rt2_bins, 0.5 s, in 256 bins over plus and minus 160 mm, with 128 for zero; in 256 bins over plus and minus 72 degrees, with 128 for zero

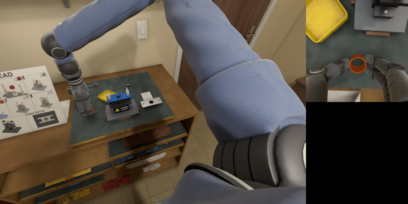R 730 -48 44, -1 0 -100, -96 27 1, 34, tips 0 -29 176, 15 27 178, -15 28 178. Base. Camera 125 -51 588, 58 -41 -70, -57 -82 0

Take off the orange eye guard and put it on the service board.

0 128 128 131 128 128 128 185 128 117 130 128 137 130 128 138 130 128 128 128
